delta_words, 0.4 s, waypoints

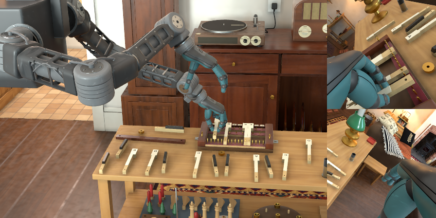R 108 612 1619, 0 100 0, 98 0 -18, 96, tips 15 -12 123, 21 106 124, 4 106 125, -13 107 122. L 178 951 2024, 4 100 0, -99 4 13, 8, tips 15 -34 124, 24 -57 126, 6 -58 125, -10 -43 56. Base. Camera 1019, -2 39 92, 100 4 0

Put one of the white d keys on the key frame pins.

L down 5 near 1 tipaway 0 close 8t501485495i498509497m500506497r500500500 B500500500
